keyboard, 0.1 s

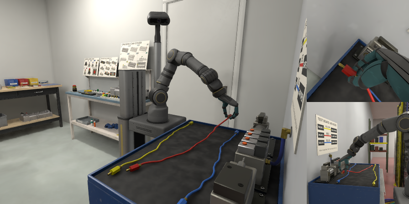R 367 239 819, 7 98 21, 81 7 -58, 10, tips 13 27 104, 18 51 106, 4 48 105. Base. Camera 324, 0 20 98, 100 0 0

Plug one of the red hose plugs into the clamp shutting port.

> a5 s6 e5 x10
